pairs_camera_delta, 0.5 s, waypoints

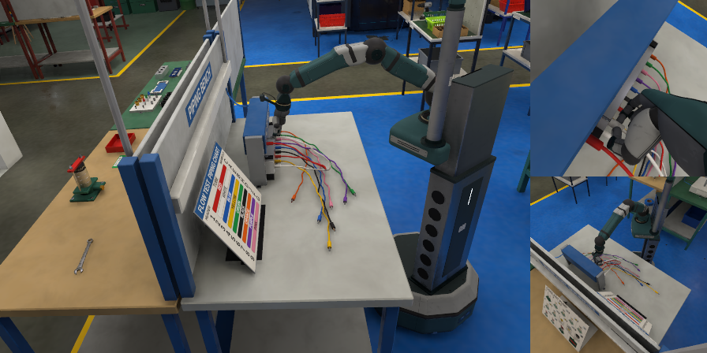R 40 -155 1652, -17 98 -5, 9 7 99, 1, tips 18 35 106, 19 58 108, 6 45 62. Base. Camera 964, -9 -83 -55

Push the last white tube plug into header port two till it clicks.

position x=-8 y=+3 z=+2 rotation rx=-0.1 ry=-1.0 rz=+1.5 grip=-1 thumb thumb_x=+2 thumb_y=+16 thumb_z=-9 index index_x=+3 index_y=-15 index_z=-10 middle middle_x=+0 middle_y=+0 middle_z=+0 | base forward=+0 left=+0 turn_left=+0.0
